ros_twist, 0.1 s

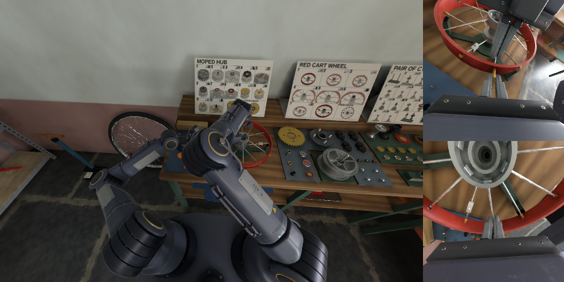R 480 -13 82, -15 25 -96, -86 -50 1, 2. L 449 42 64, 19 -75 -63, -86 -44 27, 8. Base. Head 5 52. Camera 48 8 679, 61 5 -79, 9 -100 0

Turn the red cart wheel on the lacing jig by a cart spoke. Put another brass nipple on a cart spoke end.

right_twist: {linear: {x: -0.003, y: -0.002, z: -0.002}, angular: {x: 0.00, y: 0.00, z: 0.00}}
right_gripper: {position: 0.000}
left_twist: {linear: {x: 0.006, y: -0.013, z: 0.005}, angular: {x: 0.00, y: 0.00, z: 0.00}}
left_gripper: {position: 0.000}
cmd_vel: {linear: {x: 0.000, y: 0.000}, angular: {z: 0.00}}
head: {pan: 0.00, tilt: 0.00}
